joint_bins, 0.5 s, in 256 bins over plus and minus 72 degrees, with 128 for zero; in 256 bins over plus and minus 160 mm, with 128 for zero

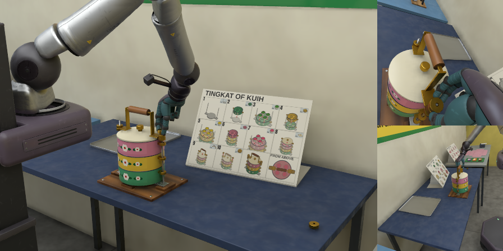R joints 55 55 43 106 8 30 -83, 475 -33 210, -14 10 -98, 60 80 0, 23, tips 15 26 125, 24 65 126, 6 64 125, -10 41 66, -21 39 59. Torso joints 835. Base. Camera -583 -958 659, 75 58 -30, 61 -79 -1

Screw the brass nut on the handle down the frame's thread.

134 122 133 154 155 69 156 16 129 140 126 127 127 127 127 127 127 128 128 124 128 128 125 128 128 128 128
